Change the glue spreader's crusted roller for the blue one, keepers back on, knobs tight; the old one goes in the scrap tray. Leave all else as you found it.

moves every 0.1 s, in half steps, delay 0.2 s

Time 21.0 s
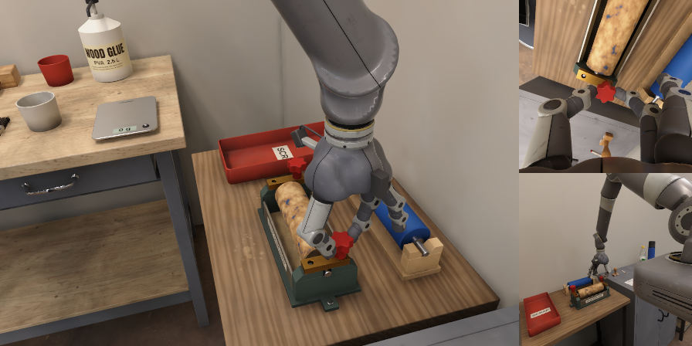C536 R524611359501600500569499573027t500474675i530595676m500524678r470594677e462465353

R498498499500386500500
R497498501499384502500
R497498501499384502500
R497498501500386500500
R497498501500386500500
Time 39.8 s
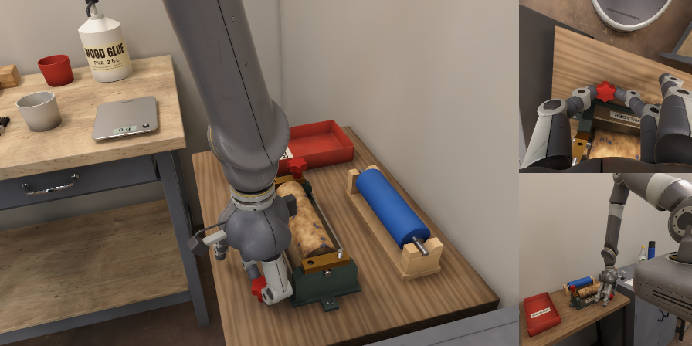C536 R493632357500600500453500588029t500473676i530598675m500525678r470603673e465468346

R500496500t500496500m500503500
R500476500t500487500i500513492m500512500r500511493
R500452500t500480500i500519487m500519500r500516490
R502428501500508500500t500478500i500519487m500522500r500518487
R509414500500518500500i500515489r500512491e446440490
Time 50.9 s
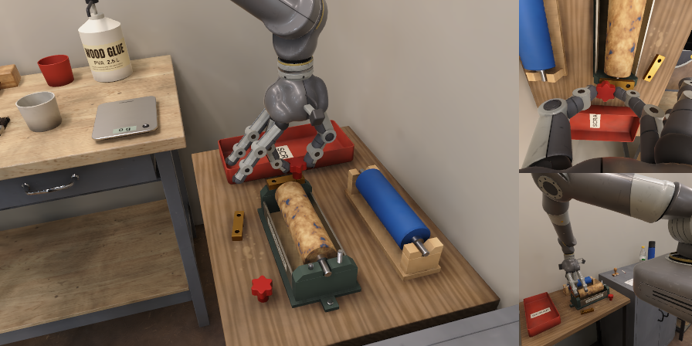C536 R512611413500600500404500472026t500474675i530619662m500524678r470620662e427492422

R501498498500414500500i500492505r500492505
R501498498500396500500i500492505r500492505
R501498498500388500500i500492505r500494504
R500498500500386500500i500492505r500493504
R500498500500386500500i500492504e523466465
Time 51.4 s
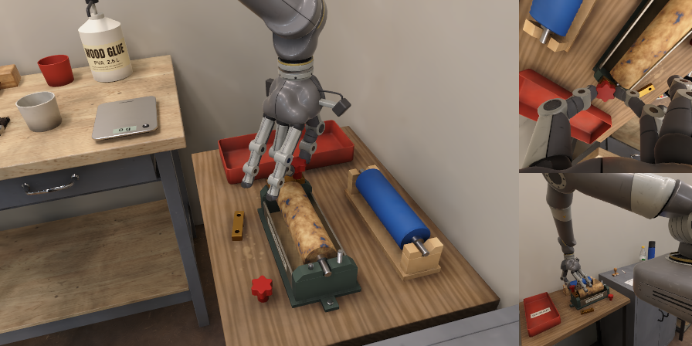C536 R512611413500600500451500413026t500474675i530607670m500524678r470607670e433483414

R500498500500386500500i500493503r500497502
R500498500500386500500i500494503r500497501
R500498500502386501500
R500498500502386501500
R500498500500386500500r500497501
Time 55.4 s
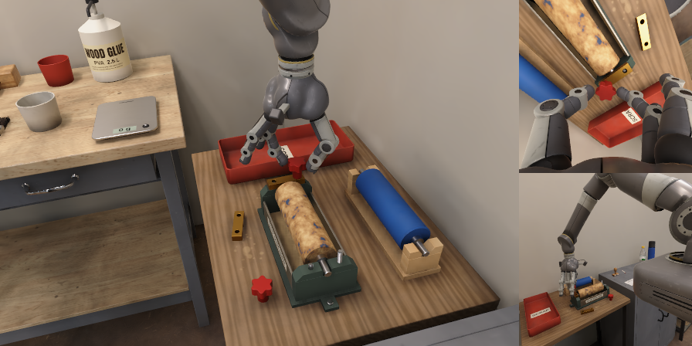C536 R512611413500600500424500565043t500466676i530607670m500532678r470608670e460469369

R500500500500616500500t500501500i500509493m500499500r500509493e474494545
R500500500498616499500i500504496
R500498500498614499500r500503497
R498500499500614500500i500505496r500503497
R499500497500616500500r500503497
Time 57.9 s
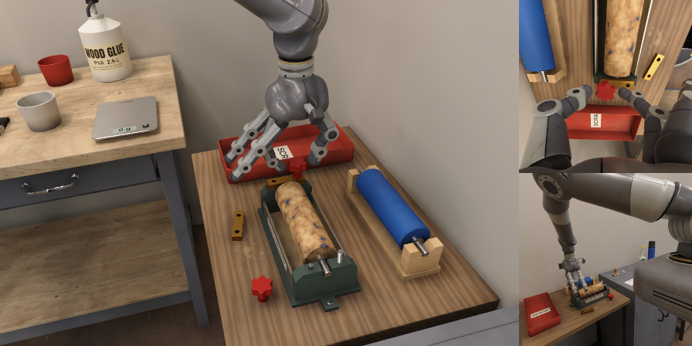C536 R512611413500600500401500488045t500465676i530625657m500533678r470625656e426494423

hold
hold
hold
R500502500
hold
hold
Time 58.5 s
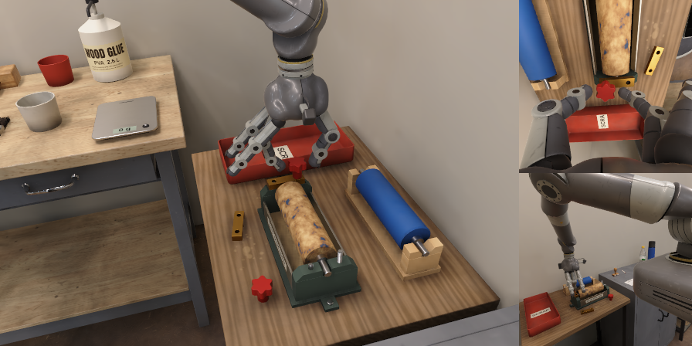C536 R512611413500600499400500490045t500465676i530625657m500533678r470625656e425495424

Rt500501500
Rt500505500m500496500
hold
R501500498500498500500t500505500m500496500
Rt500505500m500496500
R500500500500492500500t500505500m500496500
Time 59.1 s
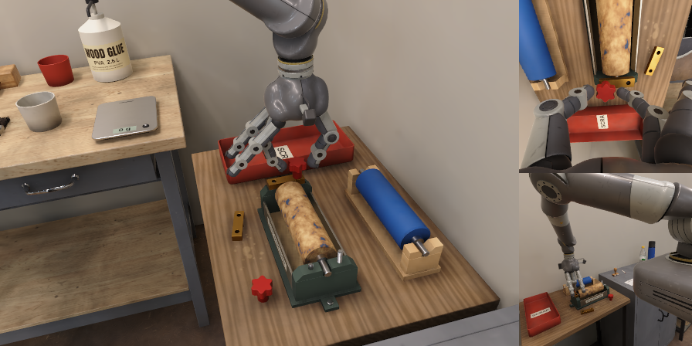C536 R512611413500600499401500490037t500469676i530625657m500530678r470625656e426495424

R498500499500452500500t500505500m500496500
R498500499500410500500t500505500m500496500
R500498500502392501500t500503499r500499501
R500498500502390501500t500511496i500496504m500484495r500495505
R500500500500388500500t500520492i500493506m500472488r500493506
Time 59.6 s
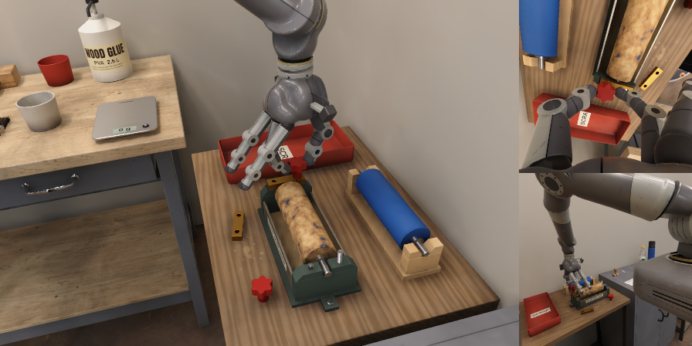C536 R512611413500600500422500437030t500472676i530625657m500526678r470625656e429488419

R498500499500386500500t500523491i500493506m500467485r500493506
R498498499500384500500t500523491i500492506m500467485r500492506
R498498499500384500500i500492506r500492506
R498498499500384500500i500492506r500492506e524474463
R499498497500384500500i500492505r500492505
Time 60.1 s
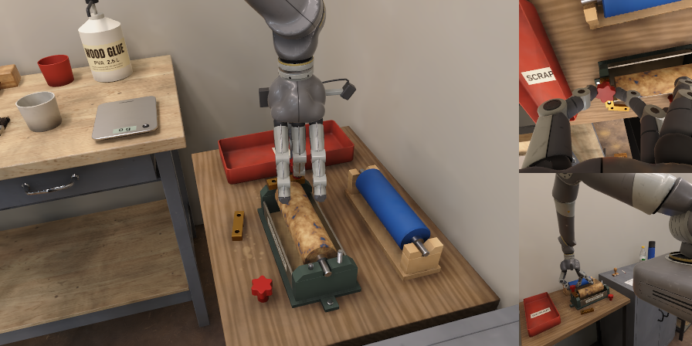C536 R512611413500600500521500402027t500474675i530615665m500524677r470614665e437478408

R499498497500384500500i500492505m500467486r500492505
R499498497500386500500i500493504r500493505
R499498497499386502500i500492504r500492504
R499498497499384502500r500496502
R501498498500384500500i500494503r500500499
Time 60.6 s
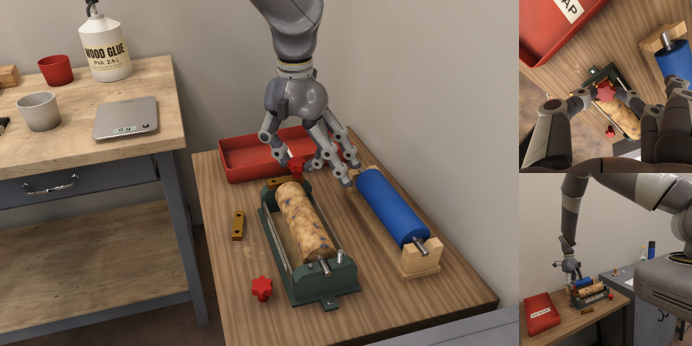C536 R512611413500600500597500476027t500474675i530603672m500525677r470603673e444472397

R501498498500384500500i500494503r500498501
R501498498500384500500
R501498498499386502500r500495502
R501498498499386502500
R501498498502384501500e522496462
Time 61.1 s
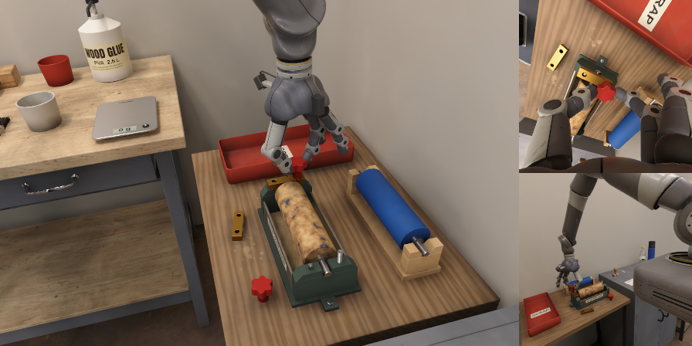C536 R512611413500600499563500577027t500474675i530595676m500525677r470598675e451469385

R501498498502384501500r500498501
R501498498500386500500
R502498501500386500500
R502498501500384500500
R500498500500384500500
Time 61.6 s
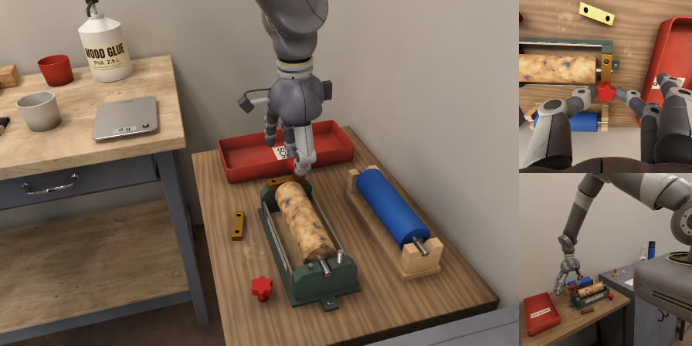C536 R512611413500600500458500591027t500474675i530595676m500525677r470595676e458469374

R500498500500384500500
R500498500500386500500
R500498500500390500500
R500498500500424500500
R499498502500470500500
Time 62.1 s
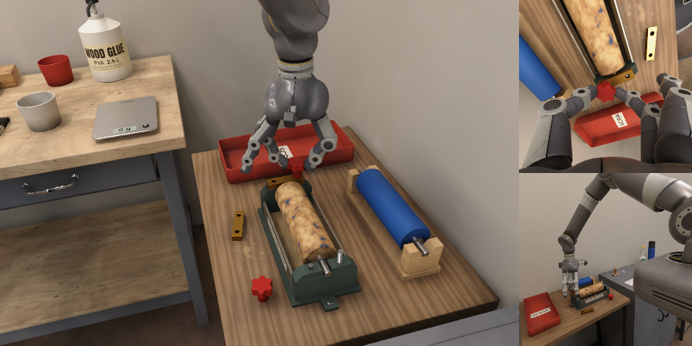C536 R512611412500600500400500503027t500474675i530595676m500525677r470595676e464471363

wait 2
Rt500515495m500478492
Rt500504499m500494499
Rt500499500m500501500
R500498500500510500500t500498500m500502500
R500500500500548500500t500497500m500503500
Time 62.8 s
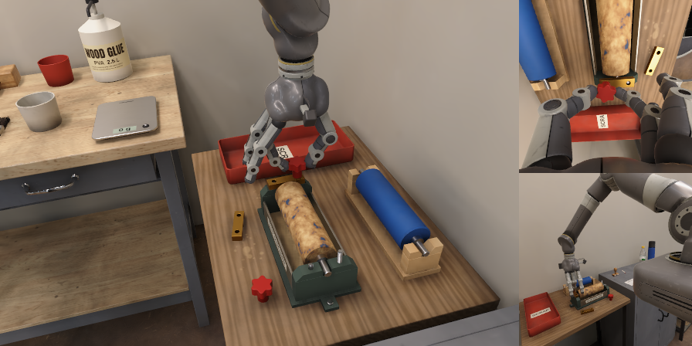C536 R512611413500600500400500490030t500473676i530595676m500526678r470595676e464471362

R498500499500590500500t500494500i500504498m500505500r500504498e480488535
R498498499498610499500t500494500i500516491m500505500r500516491
R500498500498616499500i500522487r500517491
R500500500500616500500i500519488r500516490
R501500498500616500500i500514489r500515489
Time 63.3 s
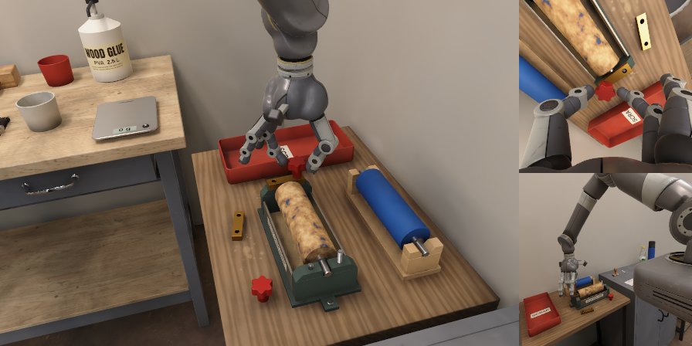C536 R512611413500600500424500565042t500467676i530608669m500532678r470608670e460469370

R501500498500616500500t500499500i500509493r500512491
R500498500500616500500i500506495r500509493
R500498500500614500500
R500500500500614500500
R498500499500616500500i500502498
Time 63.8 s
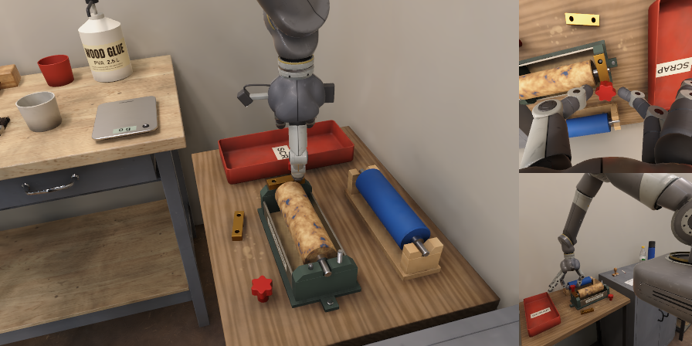C536 R512611413500600500526500597044t500465676i530623659m500532678r470624658e454468380

R498500499500616500500
R500500500500614500500i500504496e470506548
R500500500500614500500
R499500502498616499500
R498500499498616499500i500504496
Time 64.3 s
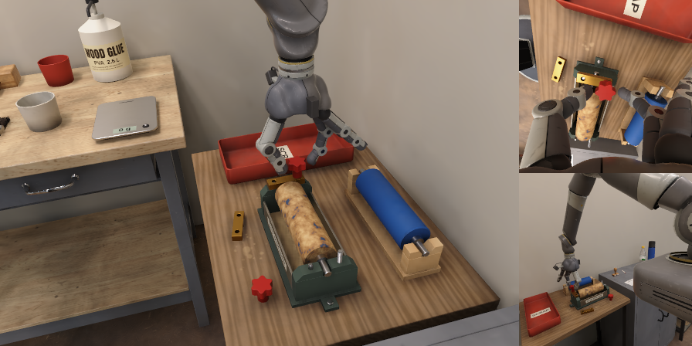C536 R512611413500600500598500518044t500465676i530622659m500532678r470624657e447470392

R500498500500614500500
R500500500500614500500
R500500500500614500500
R500500500500614500500
R500500500500616500500
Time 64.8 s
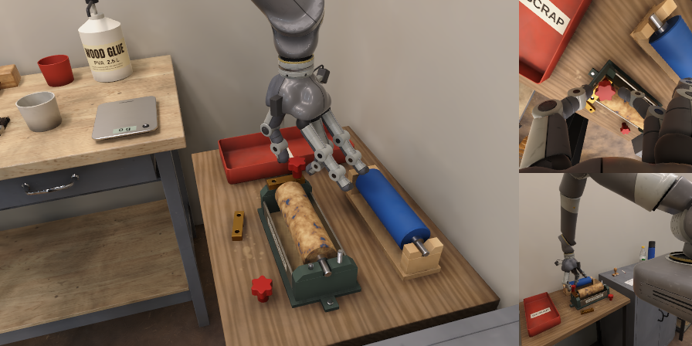C536 R512611413500600500559500420044t500465676i530622660m500532678r470624657e440475404

R500500500498616499500
R500500500498614499500
R500500500501614498500
R499500497500614500500e470540540
R499500497500612500500
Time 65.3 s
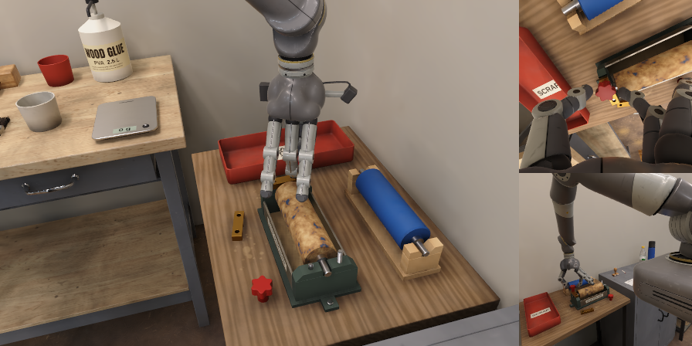C536 R512610413500600500453500412044t500465676i530622660m500532678r470624657e432483415

R500502500500608500500
R500502500500608500500
R500500500500576500500
R500500500500530500500
hold
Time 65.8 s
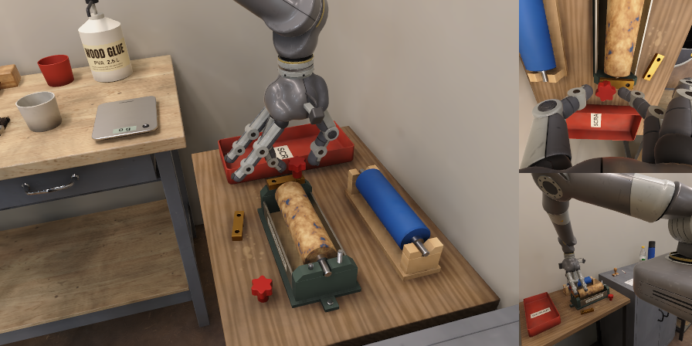C536 R512610413500600500401500488044t500465676i530622660m500532678r470624657e426494423

hold
Rt500502500i500503497m500498500
Rt500505500m500495500
Rt500505500
Rt500505500m500495500
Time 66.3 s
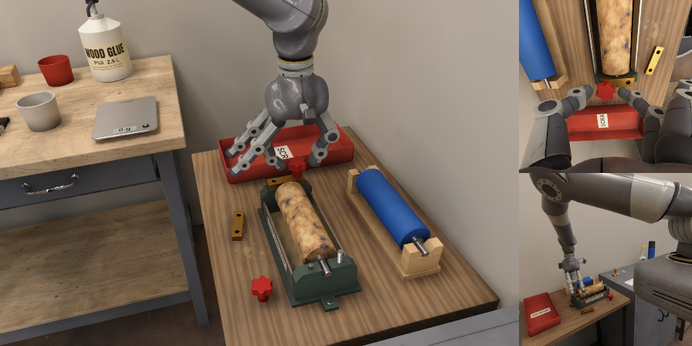C536 R512611413500600500400500490041t500467676i530621660m500531678r470624657e426494423

R500500500500498500500t500505500m500495500
R500500500500490500500t500505500m500495500
R501500498500452500500t500502500m500499500
R501500498500410500500t500508498i500502498m500488496r500499501
R498500499500392500500t500516494i500498501m500475490r500495504
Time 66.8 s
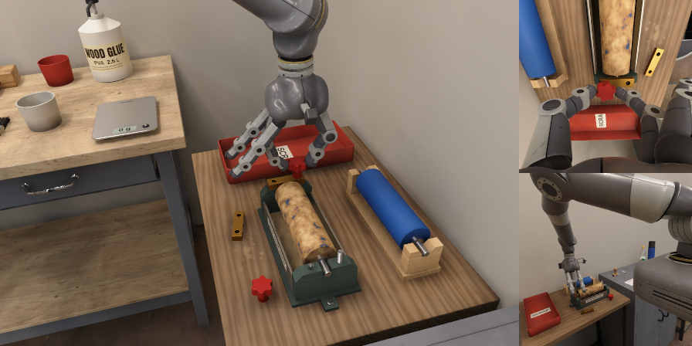C536 R512611413500600500403500474031t500472676i530621660m500526678r470624657e427492422

R500498500500390500500t500523491i500495504m500465484r500491507
R500498500500388500500i500493505m500467485r500492506
R500498500500386500500t500523491i500495504m500466485r500492506
R500498500500384500500i500497502r500492505e523468465
R498498499500384500500r500492505
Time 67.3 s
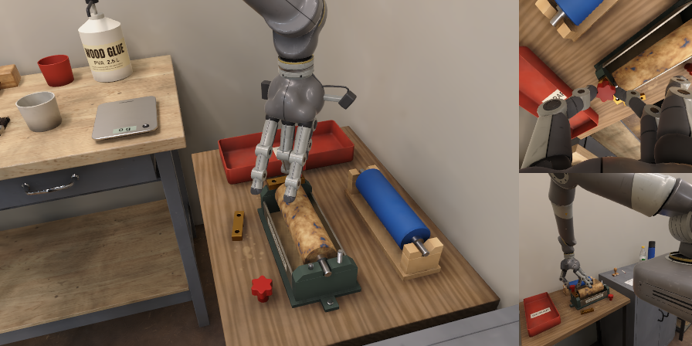C536 R512611413500600500477500403027t500474675i530609669m500524677r470615665e434481413

R498496499500384500500i500499500r500492505
R501498498502386501500r500492505
R501498498502386501500r500492505
R499496497500384500500r500491504
R498498499500384500500
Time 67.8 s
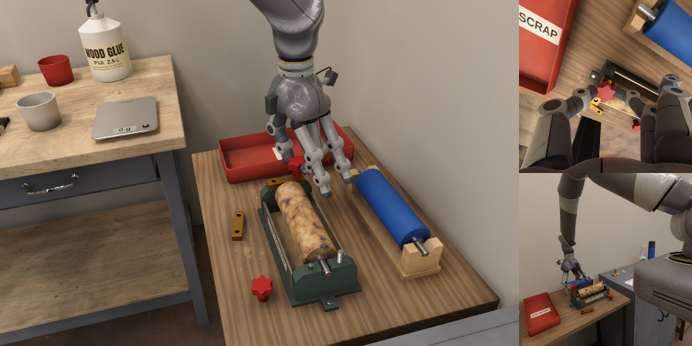C536 R512611413500600500577500436027t500474675i530602674m500524677r470603673e441473401

R500498500500384500500r500495502
R501498498500384500500
R501498498499386502500
R501498498499386502500e524492463
R501498498502384501500
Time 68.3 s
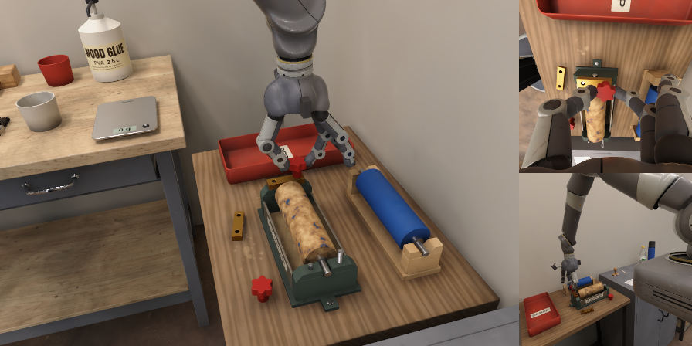C536 R512611413500600499591500542027t500474675i530602674m500524677r470595676e449469389

R501498498502384501500
R501498498500384500500
R500498500500384500500
R500498500500386500500
R501498498500386500500e519502467
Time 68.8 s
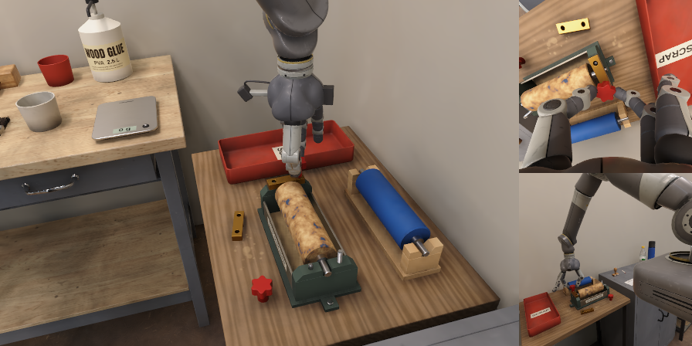C536 R512611413500600500501500600027t500474675i530602674m500524677r470595676e455468378

R500498500500384500500
R500498500500384500500
R500498500500384500500
R500498500500388500500
R500498500500390500500
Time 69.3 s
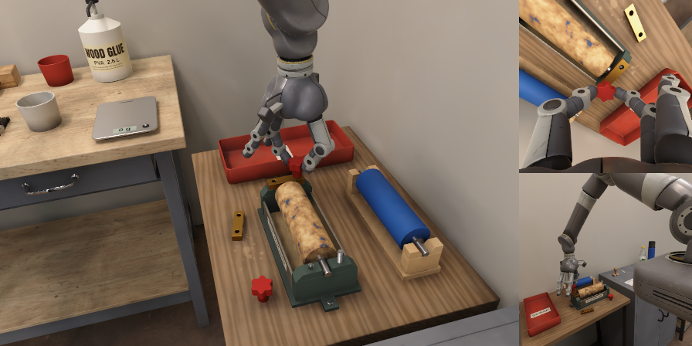C536 R512610413500600500411500545027t500474675i530602674m500524678r470595676e461469367

R500496500500424500500
R500498500500470500500
hold
hold
R500498500500500500500
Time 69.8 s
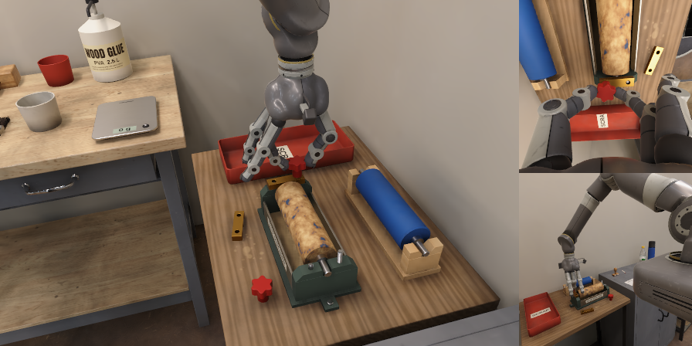C536 R512610413500600500400500490027t500474675i530602674m500524678r470595676e464471362

Rt500520492i500506497m500469487
Rt500509497i500503498m500485495
Rt500499500i500499500m500500501
R500498500500502500500t500498500i500496502m500501500
Rt500497500i500499501m500502500
R498500499500534500500t500497500m500503499
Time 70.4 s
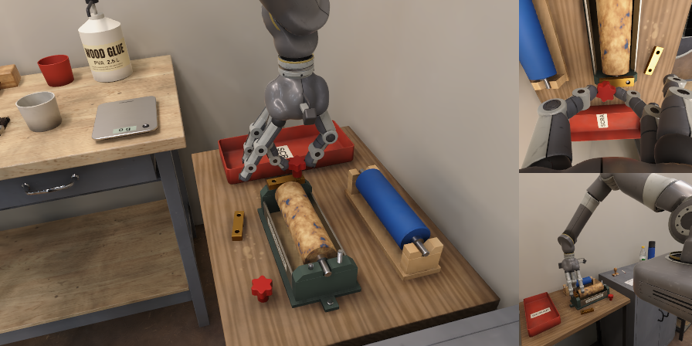C536 R512610413500600500400500490030t500472676i530603673m500526678r470595676e464471362

R498500499500580500500t500494500i500508495m500506500r500511494
R500500500500606500500i500514490m500505500r500520489
R500500500498614499500i500511492r500520488e475490543
R500500500498616499500i500515488r500517488
R499498502500616500500r500511491
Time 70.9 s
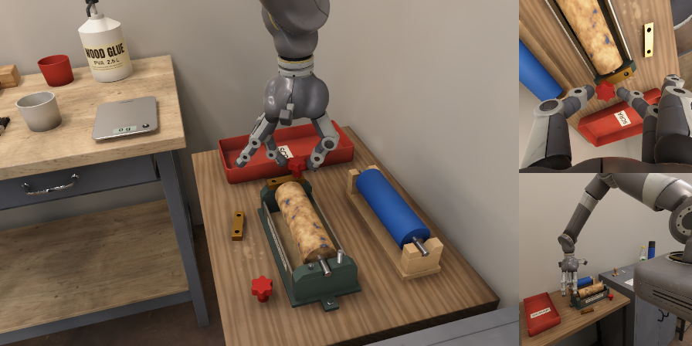C536 R512610412500600500414500551042t500466676i530609669m500532678r470609669e460469369

R500498500500616500500i500511491r500508494
R501500498500616500500
R500500500500616500500i500507494r500502499
R498500499500616500500e474500545
R498500499500614500500i500504496
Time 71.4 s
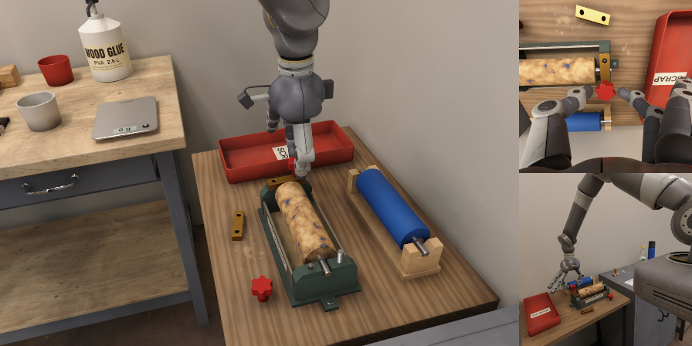C536 R512610413500600500509500600044t500465676i530620661m500532678r470625657e454468379

R500500500500614500500r500501499
R501500498500616500500
R500500500500616500500i500504496r500502498
R498500499499614502500
R498500499499614502500
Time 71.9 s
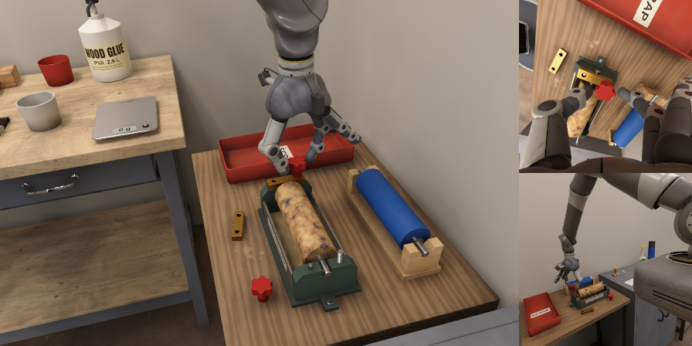C536 R512610412500600500594500535044t500465676i530621660m500532678r470623658e448469391

R500502500498616499500
R500500500498616499500
R500500500500614500500r500503497e469522547
R500500500500614500500
R500502500498616499500
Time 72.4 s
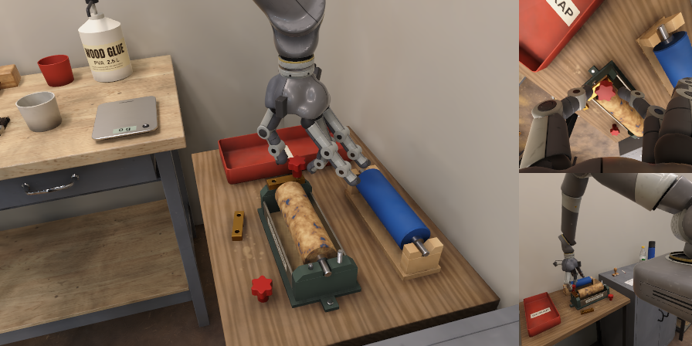C536 R512610412499600500572501431044t500465676i530621660m500532678r470623659e440474403

R500500500498616499500
R500500500500614500500
R500500500500614500500
R500502500498614499500
R500502500498612499500
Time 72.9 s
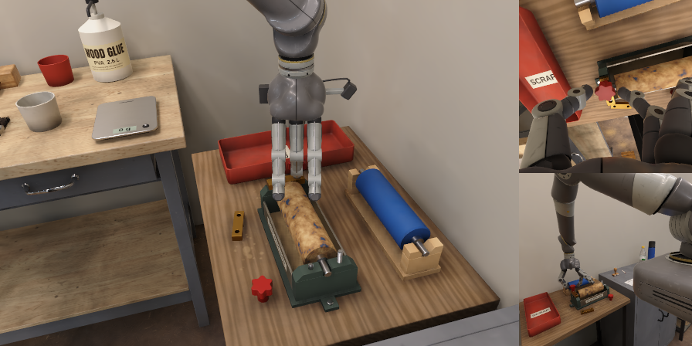C536 R512610413499600500470500405044t500465676i530621660m500532678r470622659e432483414

R500500500500610500500
R500500500500610500500
R500500500500588500500
R500500500500544500500
hold
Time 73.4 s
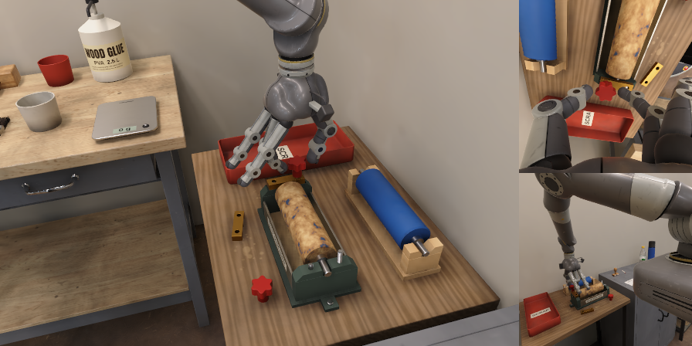C536 R512610413500600500402500480044t500465676i530621660m500532678r470622659e426494423

hold
hold
R500500500500518500500t500505500i500503497m500495500r500502498
R500500500500534500500
R498500499500524500500t500505500m500495500
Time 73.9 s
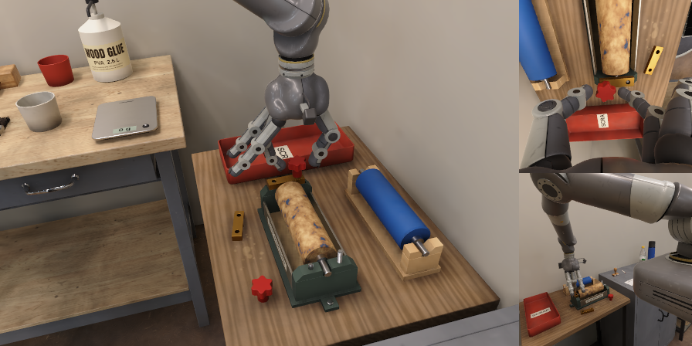C536 R512610413500600500400500493044t500465676i530621660m500532678r470622659e426495423

Rt500505500i500504496m500495500
Rt500505500m500495500
Rt500505500m500495500
Rt500503499i500504496m500494498
R500500500500498500500t500511496i500501499m500481493r500500499
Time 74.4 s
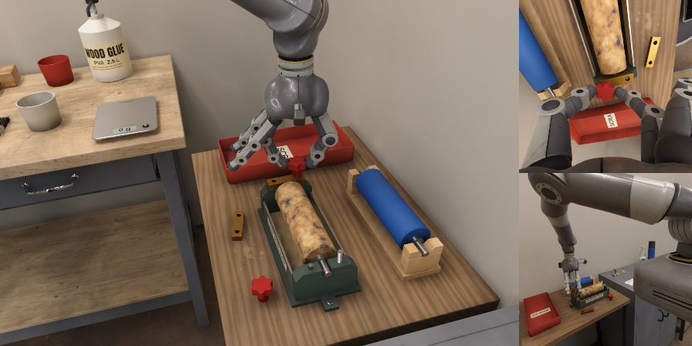C536 R512610413500600500400500507030t500472676i530620661m500525678r470621660e425496424

R500500500500488500500t500520492i500498502m500469486r500496503
R500500500500474500500t500522491i500495504m500467485r500493505
R501500498501450498500t500523491i500494505m500466485r500494505
R500498500501430498500i500493505r500496503e511476485
R500498500500412500500t500522492i500494504
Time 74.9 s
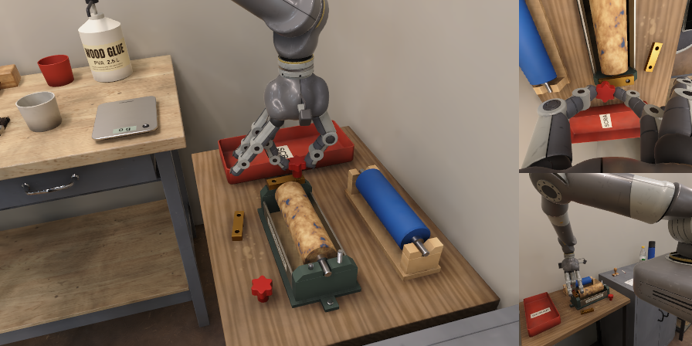C536 R512611413500600500401500485026t500474675i530615665m500524677r470611669e426493423

R500498500500398500500r500498501
R500498500500392500500
R500498500500390500500
R500498500500390500500i500503498r500496502
R500498500501392498500r500495503
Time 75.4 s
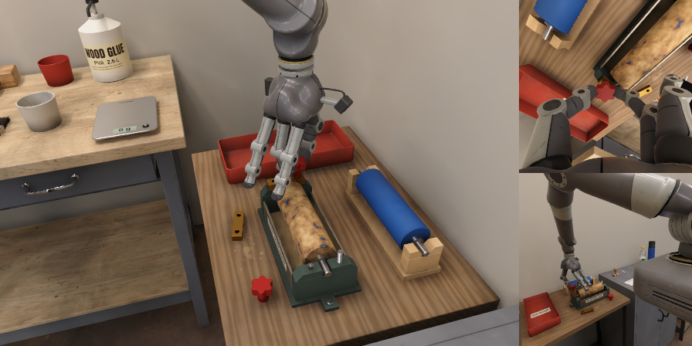C536 R512611413500600500455500411026t500474675i530604673m500523677r470608670e432483415

R500498500503392499500r500495503
R498498499500392500500r500495503
R500498500500392500500
R500498500500392500500
R498498499502392501500
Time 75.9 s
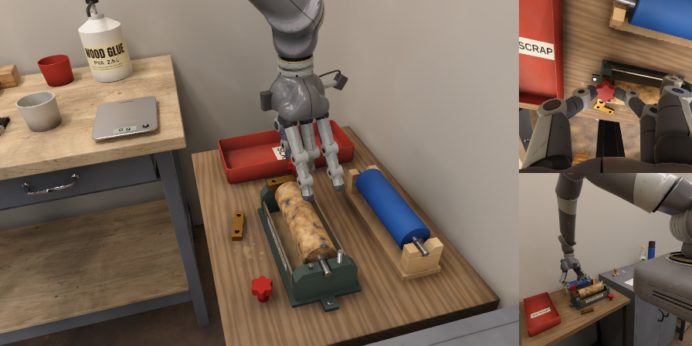C536 R512610413500600500555500417026t500474675i530604673m500524677r470601674e439475404

R499498497502392501500e524484463
R501500498500392500500
R498498499500392500500
R500498500500392500500
R501500498499392502500
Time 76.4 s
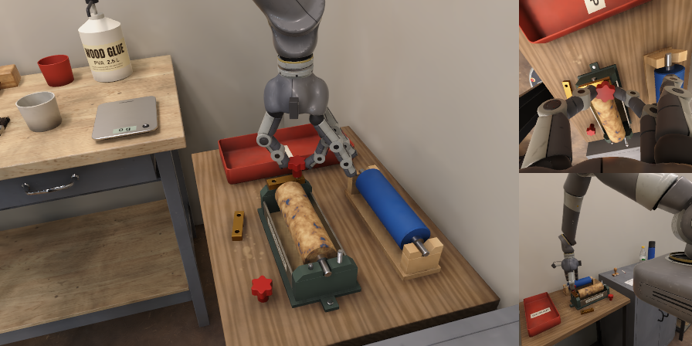C536 R512610413500600500600500507026t500474675i530604673m500524678r470601674e446470393

R501498498499392502500
R501498498500392500500
R501498498502392501500
R501498498500392500500
R500500500500392500500
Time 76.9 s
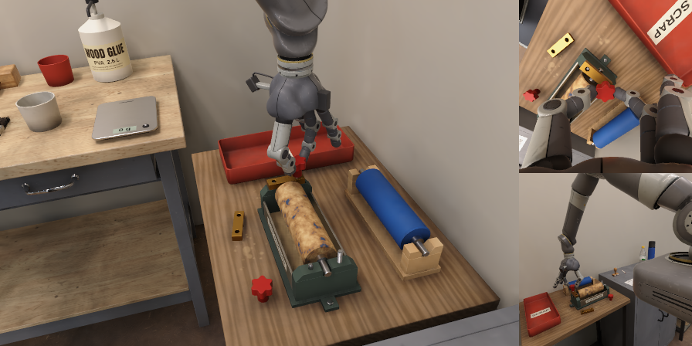C536 R512610413500600500544500590026t500474675i530604673m500524678r470601674e453468382

R500498500500392500500
R501498498500392500500
R501500498500392500500
R500498500500392500500e519504471
R500498500500392500500
